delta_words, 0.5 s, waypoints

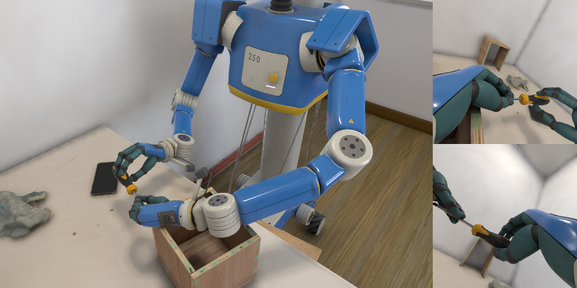R -243 587 655, -59 33 -74, -30 -94 -18, 26, tips 15 26 124, 24 66 125, 6 68 125. L -178 584 558, -53 38 76, 83 2 56, 0, tips 16 -41 124, 23 -51 125, 6 -53 125. Base. Camera 1443, 0 59 81, 100 0 0

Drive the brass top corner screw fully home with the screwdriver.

R left 1 up 2 near 5 tipaway 10 tipright 13 close 15t502525491i498489496m499488495 L down 7 away 1 tipaway 2 tipleft 1 open 7t500506500i500494501m500494500 B500500500
